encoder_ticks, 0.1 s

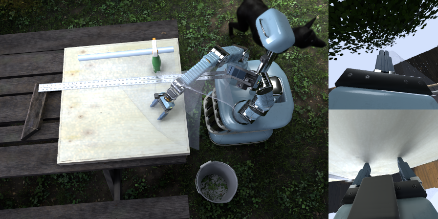R joints -54 52 -20 47 -11 56 -161, 619 208 819, 60 26 -76, -41 91 0, 80. L joints -47 1 -6 25 -53 23 141, 318 356 1479, 66 10 74, 58 -69 -43, 2. Torso joints 237. Camera 550 877 2429, 1 -39 -92, -100 8 -5
1435,2645,1815,2587,1920,2684,211,80,1511,2058,1981,2329,1442,2309,3650,2,237

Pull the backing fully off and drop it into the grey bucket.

1436,2648,1816,2587,1921,2686,210,80,1503,2061,1989,2314,1438,2321,3638,4,236
